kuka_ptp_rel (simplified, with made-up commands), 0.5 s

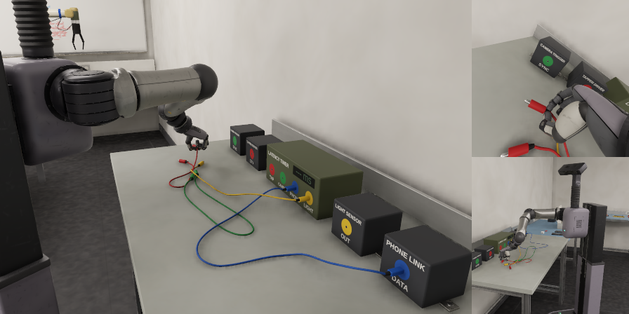R joints 92 10 64 85 53 72 -49, 568 51 863, 15 21 -97, 80 -60 -1, 0, tips 14 31 90, 16 44 92, 6 36 56, -8 34 50. Torso joints 778. Base. Camera -336 -860 1292, 73 60 -33, 63 -78 -1

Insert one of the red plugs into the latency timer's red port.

PTP_REL {A1 0.04, A2 11.60, A3 5.39, A4 6.17, A5 11.88, A6 12.23, A7 13.60}
SET_middle({middle_x 0.0, middle_y 0.5, middle_z -1.5})
SET_ring({ring_x 0.0, ring_y 1.0, ring_z -1.2})
SET_torso({t1 1.8})
